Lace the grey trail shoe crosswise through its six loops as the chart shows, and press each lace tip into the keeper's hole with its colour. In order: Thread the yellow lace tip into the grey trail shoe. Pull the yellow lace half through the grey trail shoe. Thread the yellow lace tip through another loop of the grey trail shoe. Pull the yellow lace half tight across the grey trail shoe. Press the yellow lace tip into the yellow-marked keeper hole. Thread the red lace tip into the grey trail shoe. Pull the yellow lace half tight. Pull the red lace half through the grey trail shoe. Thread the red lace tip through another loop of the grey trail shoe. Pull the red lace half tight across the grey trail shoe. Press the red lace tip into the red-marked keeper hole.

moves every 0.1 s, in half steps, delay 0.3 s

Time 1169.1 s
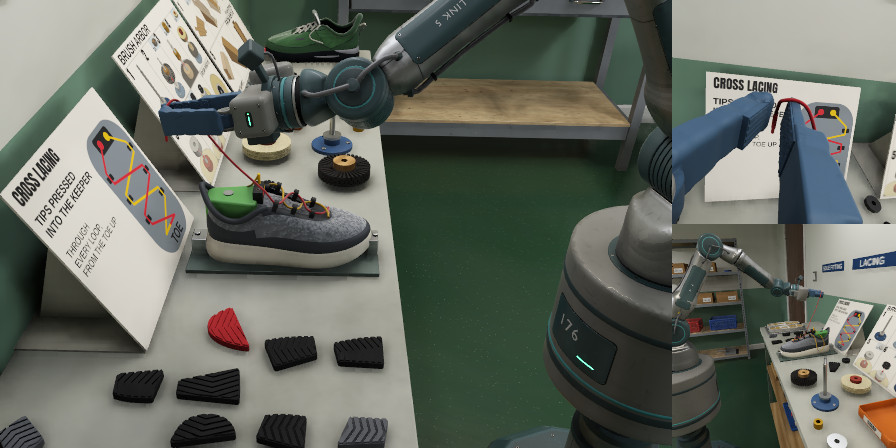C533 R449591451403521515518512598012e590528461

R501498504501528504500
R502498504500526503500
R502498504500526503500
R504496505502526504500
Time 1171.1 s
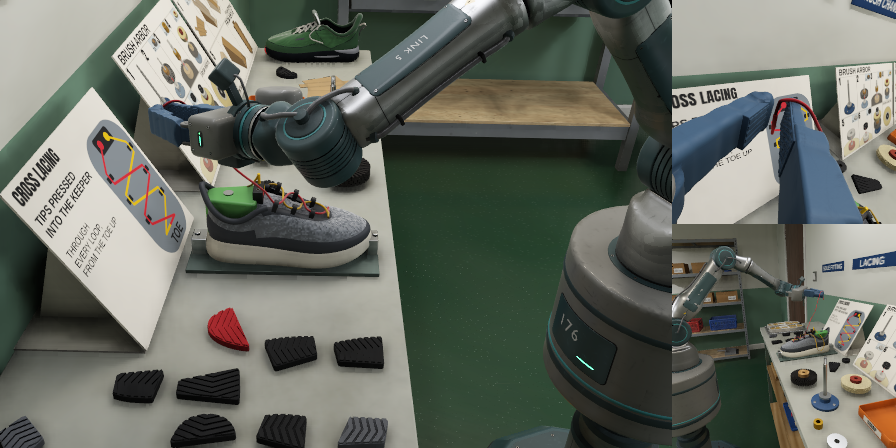C533 R449591453421515559561512579012e579538448

hold
hold
hold
hold
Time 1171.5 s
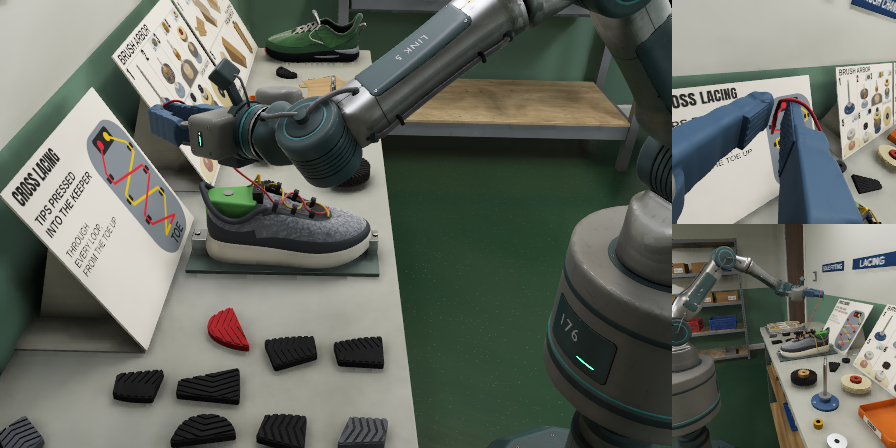C533 R449591453421515559561512579012e579538448

R501496502507504506500
R501494504514508511500
R499496504516510515500
R500494504516510516500
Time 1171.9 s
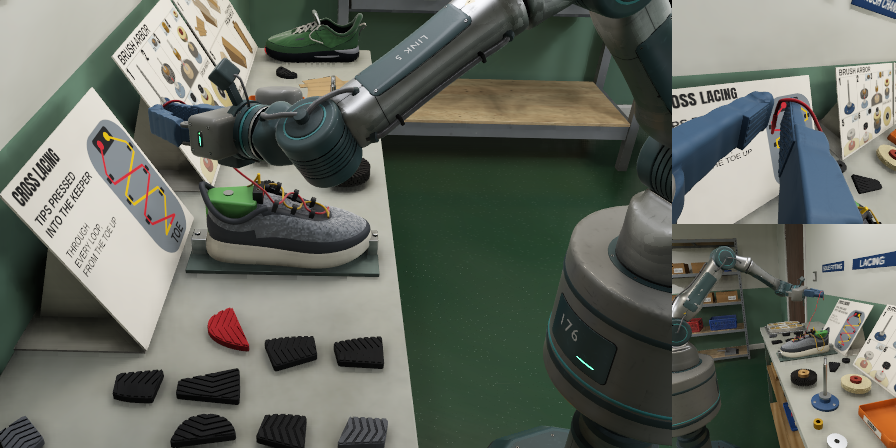C533 R449591453421515559561512578012e579538448

R501492504516510517500
R502494506517510515500
R501494506517510515500
R501494504517510516500
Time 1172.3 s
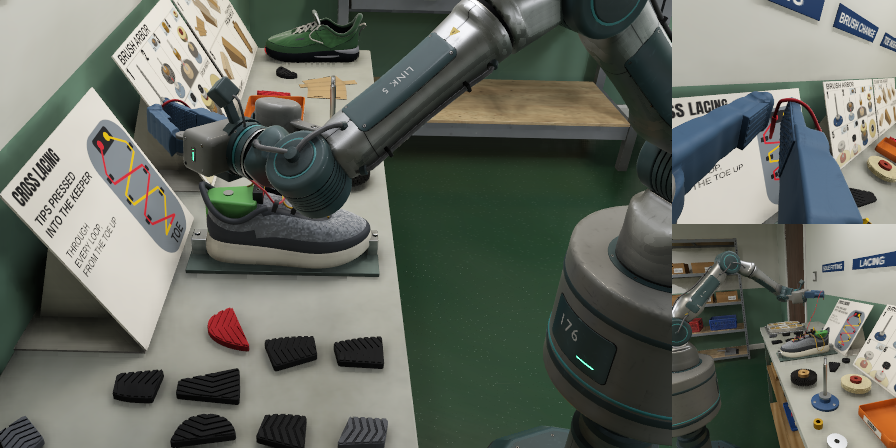C533 R448590454424499566565510575012e574543445

R502494504517510515500
R502496506517510516500
R502494506518510517500
R502494504517510516500
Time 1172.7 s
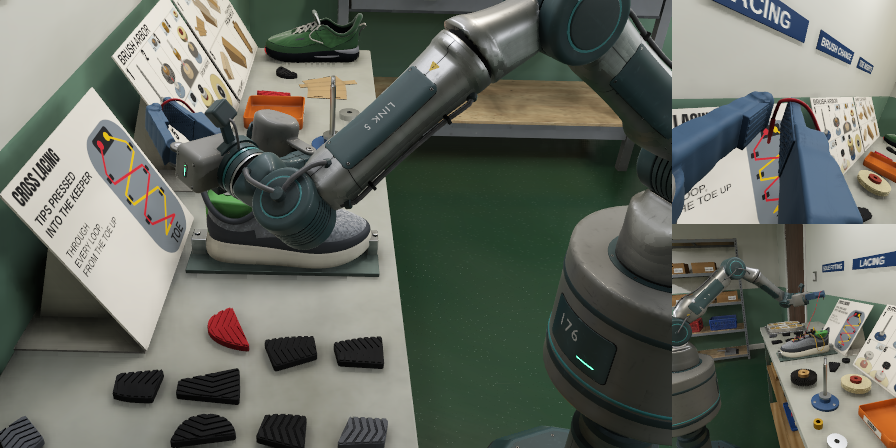C533 R448590454430483570570508571012e568550442

R502494503516510516500
R503496505516510513500
R502496503511506509500
R502496503504502505500
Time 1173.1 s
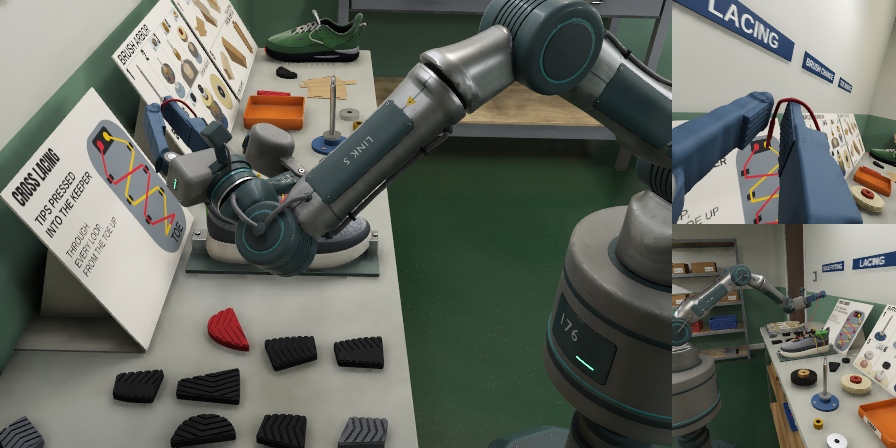C533 R448589455438467572574508567012e563558441

hold
hold
hold
hold
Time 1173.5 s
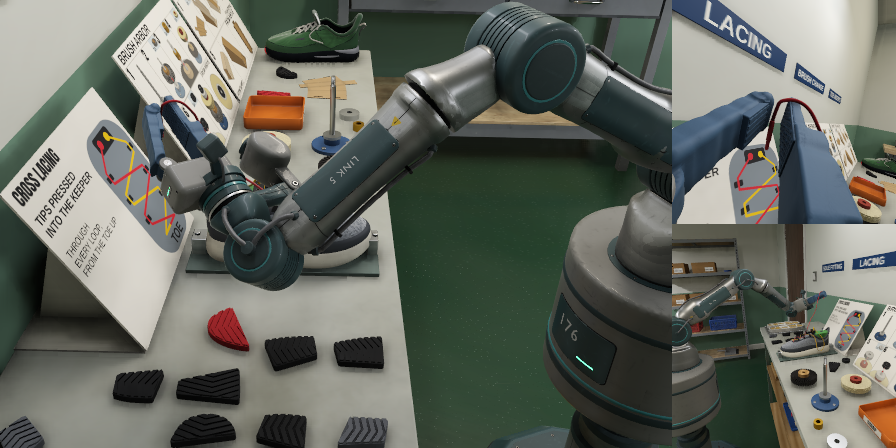C533 R448589455443459572576508565012e559564440

hold
hold
hold
hold
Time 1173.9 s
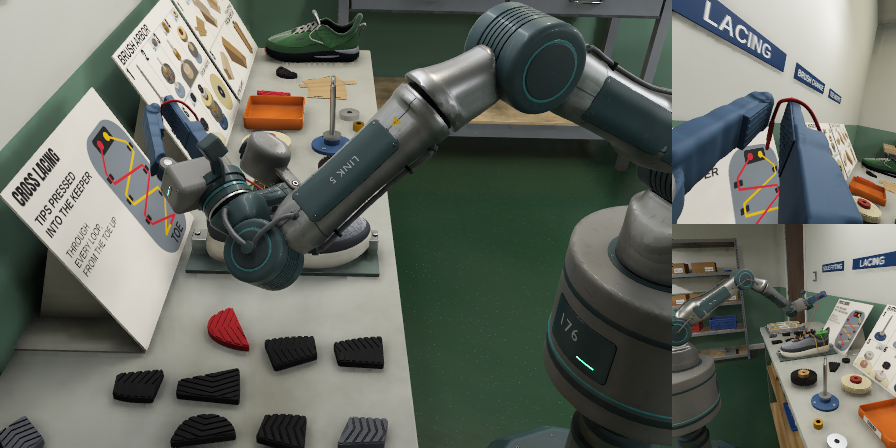C533 R448589455443459572576508565012e559564440

hold
hold
hold
hold
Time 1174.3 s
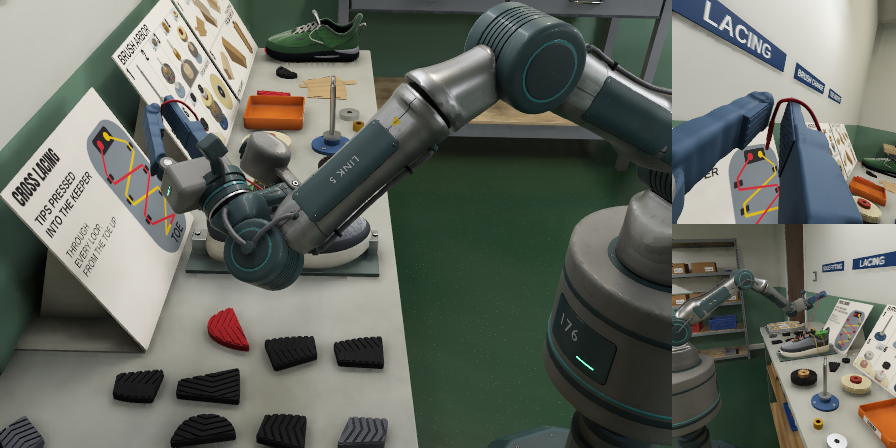C533 R448589455443459572576508565012e559564440

hold
hold
hold
hold
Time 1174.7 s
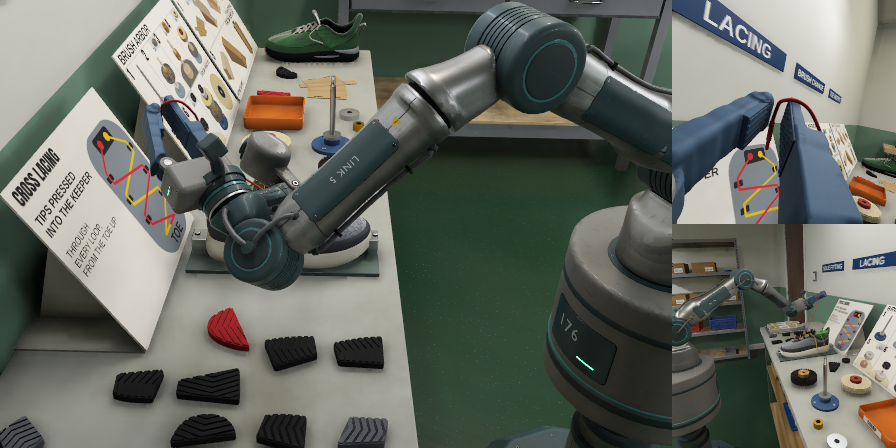C533 R448589455443459572576508565012e559564440

hold
hold
hold
hold
